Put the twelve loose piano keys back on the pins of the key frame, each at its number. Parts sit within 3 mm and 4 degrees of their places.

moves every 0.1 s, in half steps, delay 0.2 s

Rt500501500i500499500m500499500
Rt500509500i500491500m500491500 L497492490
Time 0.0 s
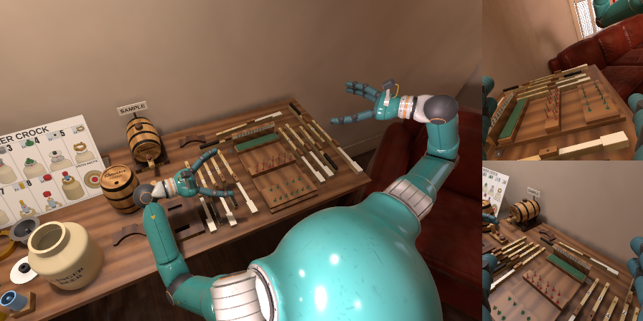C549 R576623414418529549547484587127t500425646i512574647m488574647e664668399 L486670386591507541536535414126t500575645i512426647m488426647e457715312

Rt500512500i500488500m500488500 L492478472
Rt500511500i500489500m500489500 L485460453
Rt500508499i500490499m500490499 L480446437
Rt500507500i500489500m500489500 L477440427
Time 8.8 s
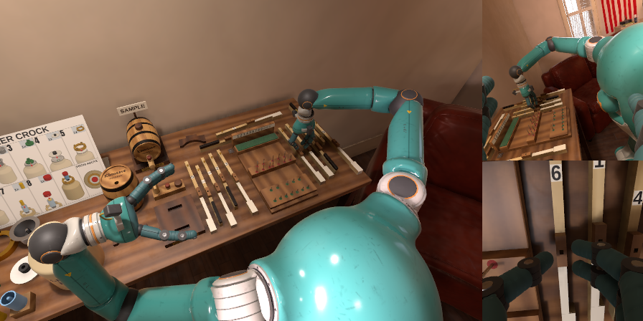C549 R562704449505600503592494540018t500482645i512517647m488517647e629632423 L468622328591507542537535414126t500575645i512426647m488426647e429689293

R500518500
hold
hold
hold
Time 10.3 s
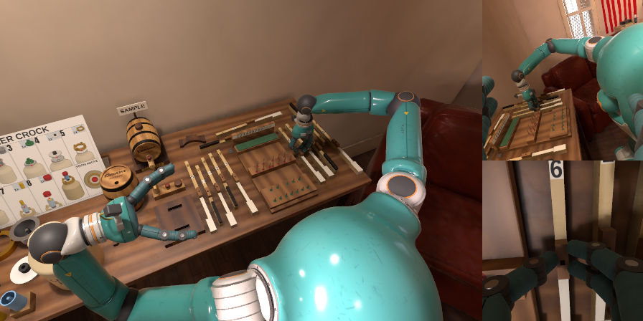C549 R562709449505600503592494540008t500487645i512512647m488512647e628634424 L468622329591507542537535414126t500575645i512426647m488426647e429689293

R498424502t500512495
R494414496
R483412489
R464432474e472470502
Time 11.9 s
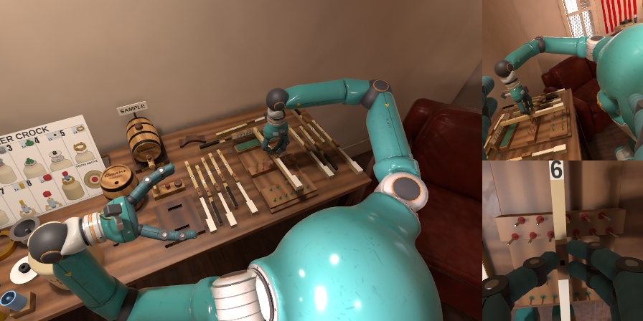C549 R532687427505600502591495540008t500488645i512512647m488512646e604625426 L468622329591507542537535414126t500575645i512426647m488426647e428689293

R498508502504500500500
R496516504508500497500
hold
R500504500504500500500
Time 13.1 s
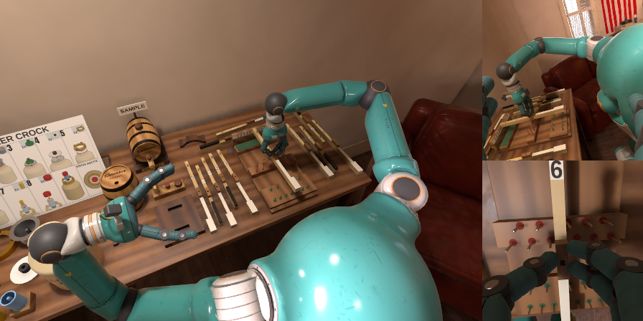C549 R532689427506600506591492540008t500488645i512512647m488512646e603625426 L468622329591507542537535414126t500575645i512426647m488426647e428689293

R500514498504500504500
R500516500504500502500
R502518500
R502516498502500500500
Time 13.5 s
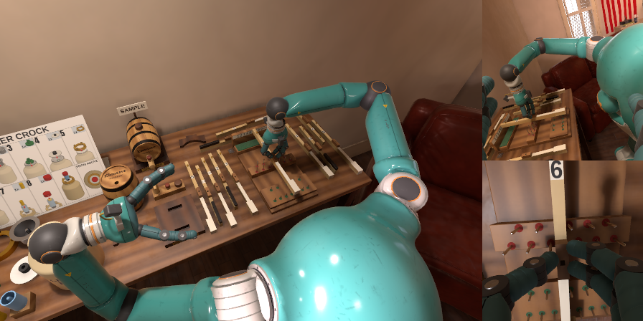C549 R532692427504599510591492540008t500488645i512512647m488512646e603626426 L468622329591507542537535414126t500575645i512426647m488426647e428689293

R500516498504500502500
R500514498506500504500
hold
hold
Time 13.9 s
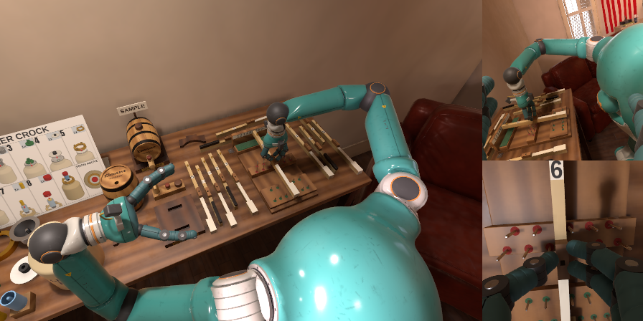C549 R532695427504599512591492540008t500488645i512512647m488512646e603628427 L468622329591507542537535414126t500575645i512426647m488426647e428689293

R500500500
hold
Rt500509496i500492497m500492497
Rt500503499i500497499m500497499
Rt500499500i500501500m500501500
Rt500498500i500502500m500502500
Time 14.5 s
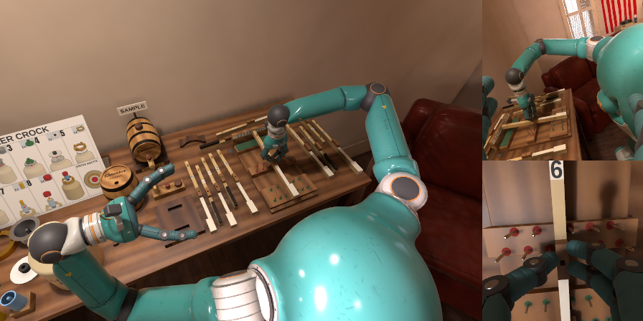C549 R532697426503599514591492540008t500487645i512512647m488512646e604628427 L468622329591507542537535414126t500575645i512426647m488426647e428689293

R500500500t500497500i500504500m500504500
hold
Ri500503500m500503500
Rt500498500
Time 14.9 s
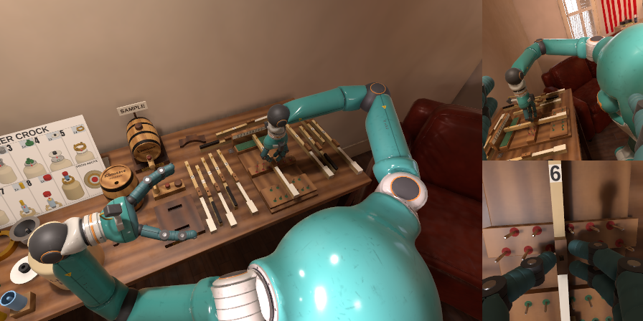C549 R532696426503599514591492540013t500485645i512514647m488514647e604628427 L468622329591507542537535414126t500575645i512426647m488426647e428689293

R500498500
R504484504
R513470511498500500500
R536472528
R559486542496500498500
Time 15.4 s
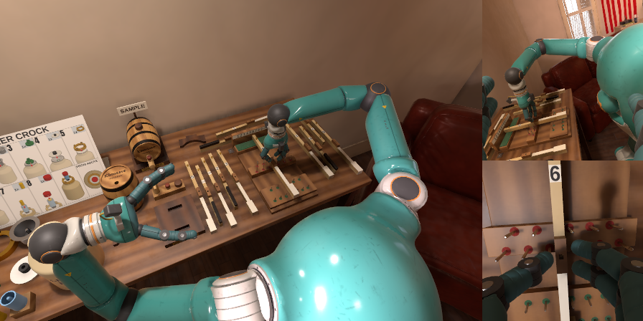C549 R532695427503599513591492540018t500482645i512517647m488517647e604627427 L468622329591507542537535414126t500575645i512426647m488426647e428689293

R573500551494500498500e567498490
R578506557492500499500e569502488
R578508557492500499500e563504486
R576508557494500498500
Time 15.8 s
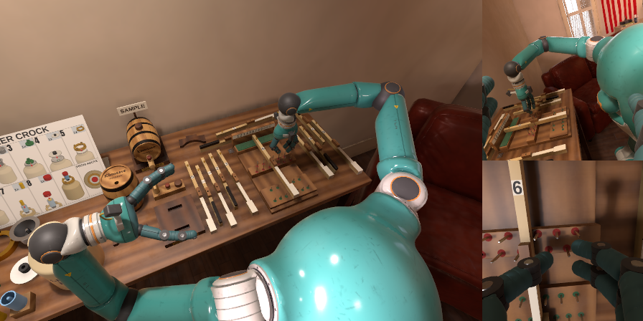C549 R543692435503599511591493540018t500482645i512517647m488517647e615626425 L468622329591507542537535414126t500575645i512426647m488426647e428689293

R578506559494498498500
R578510557494498498500
R567520550496500498500
R553532541
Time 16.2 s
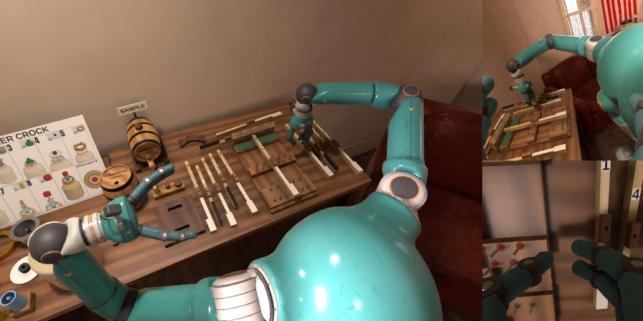C549 R560693447504600505591494541018t500482645i512517647m488517647e628628422 L468622329591507542537535414126t500575645i512426647m488426647e429689293

R532538526498500500500
R513534509
R502522500
hold
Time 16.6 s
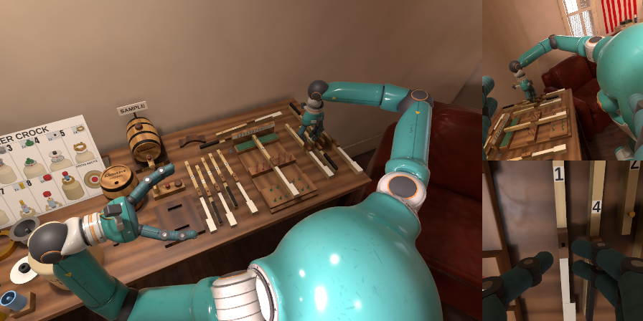C549 R571699456505600502591495541018t500482645i512517647m488517647e635631420 L468622329591507542537535414126t500575645i512426647m488426647e428689293

hold
hold
R498514502
R498528502
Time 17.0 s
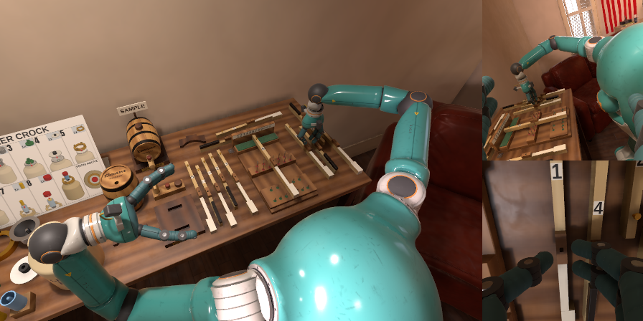C549 R572702456504600502591495541018t500482645i512517647m488517647e635632421 L468622329591507542537535414126t500575645i512426647m488426647e428689293

R500534500
R500530500
R500518500e496498500
hold
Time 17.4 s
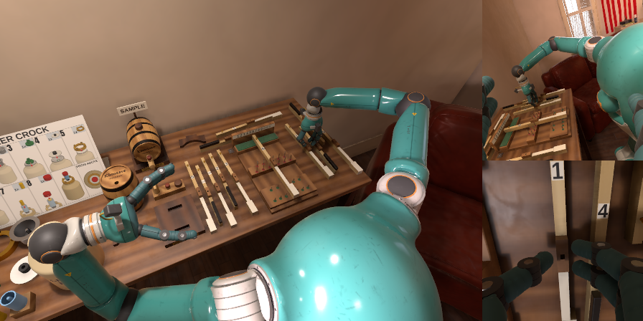C549 R571707456505600502591495541018t500482645i512517647m488517647e634633421 L468622329591507542537535414126t500575645i512426647m488426647e428689293

hold
hold
Rt500504500i500496500m500496500
Rt500505500i500495500m500495500
Rt500505500i500495500m500495500
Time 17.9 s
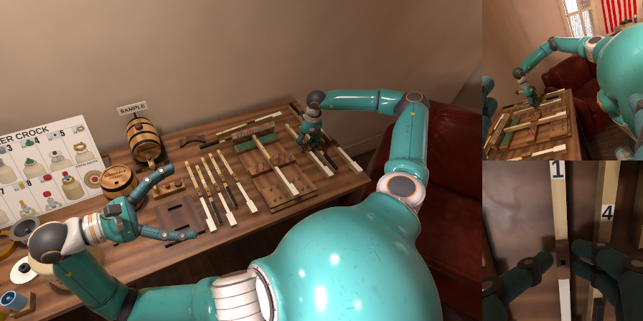C549 R571709456504600502591495541018t500482645i512517647m488517647e634633421 L468622329591507542537535414126t500575645i512426647m488426647e428689293

Rt500505500i500495500m500495500
Rt500503499i500498499m500498499
Rt500507496i500494497m500494497
Rt500512494i500491495m500491495
Rt500513494i500490496m500490496
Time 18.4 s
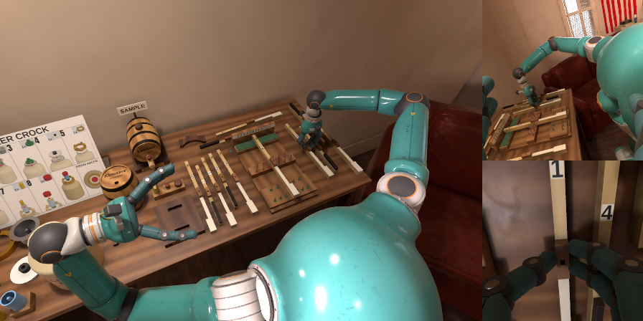C549 R571709456504600502591495541010t500486646i512513647m488513647e634633421 L468622329591507542537535414126t500575645i512426647m488426647e428689293

R500496500
R500476500
R500452500
R500426500
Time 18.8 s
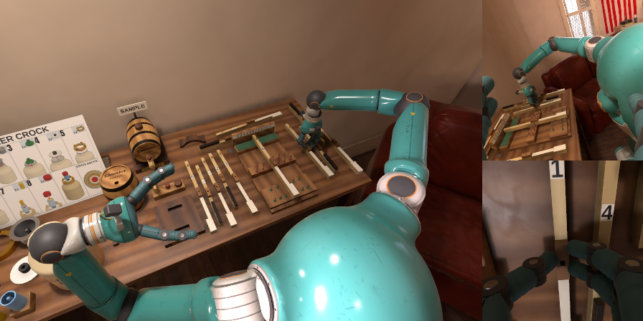C549 R572709456505600502591495541008t500487645i512512646m488512646e634633421 L468622329591507542537535414126t500575645i512426647m488426647e428689293

R498410496
R483414477
R463434454
R446464433500500498500
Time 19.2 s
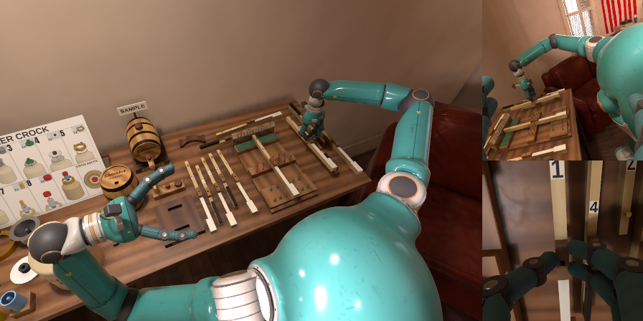C549 R571695456504600502591495541008t500487645i512512646m488512646e635629420 L468622329591507542537535414126t500575645i512426647m488426647e428689293

R435488420e465484510
R428498414
R423500419
R413500429
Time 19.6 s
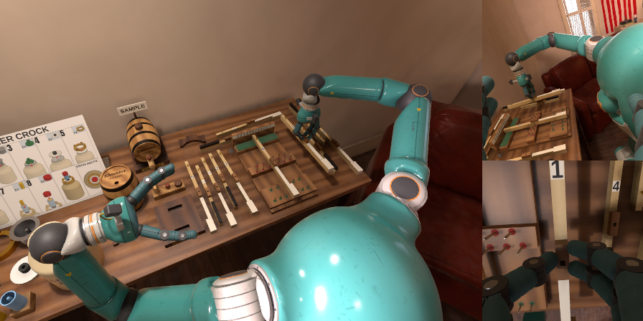C549 R561686443505600503591494541008t500487645i512512646m488512646e630625421 L468622329591507542537535414126t500575645i512426647m488426647e428690293

R406502440
R399500454e399496514
R396498467500502500500e392492507
R394498475
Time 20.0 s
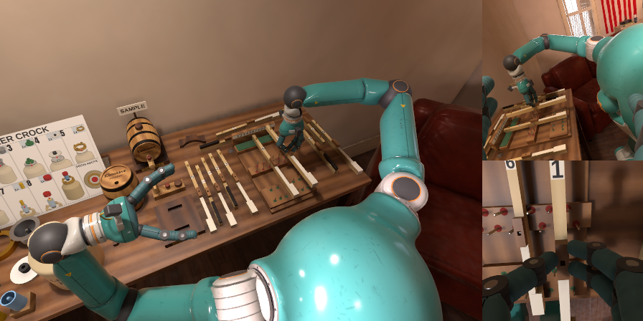C549 R543686427505600503591494541008t500487645i512512646m488512646e615624425 L468622329591507541537535414126t500575645i512426647m488426647e428689293

R403502480
R431512486
R459518493
R484514497
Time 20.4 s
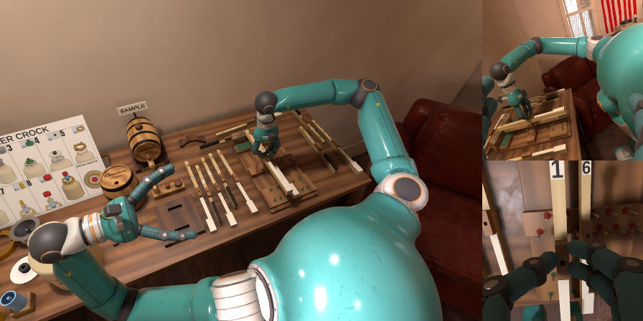C549 R521686421506600502591494540008t500487645i512512646m488512646e592624425 L468622329591507542537535414126t500575645i512426647m488426647e428689293

hold
R500500500
hold
hold
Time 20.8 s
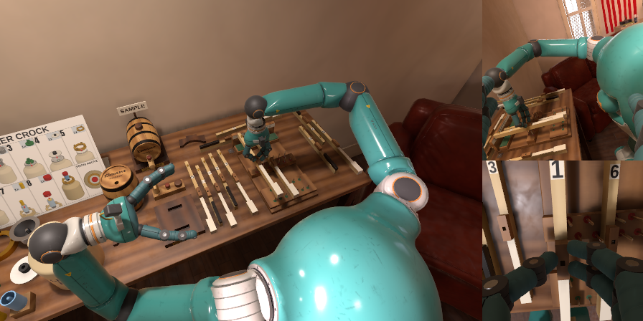C549 R515688420505600502591494540008t500487645i512512646m488512646e587625425 L468622329591507542537535414126t500575645i512426647m488426647e428689293

R500504502502500502500
R500508500504500502500
R502510500504500502500
R502508498504498502500
R502508498506500504500
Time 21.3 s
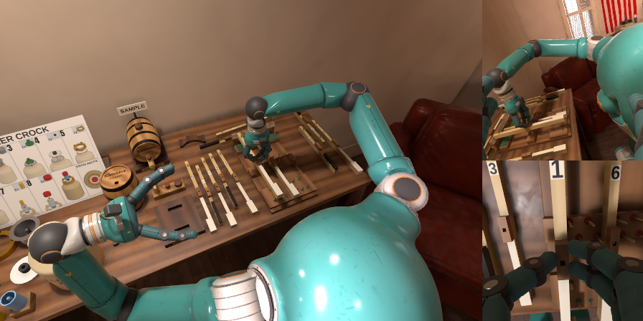C549 R515689420504600504591494540008t500487645i512512646m488512646e587626425 L468622329591507542537535414126t500575645i512426647m488426647e428689293

R500510498506500504500
R502514498504500502500
R500516500
R500520500502500500500
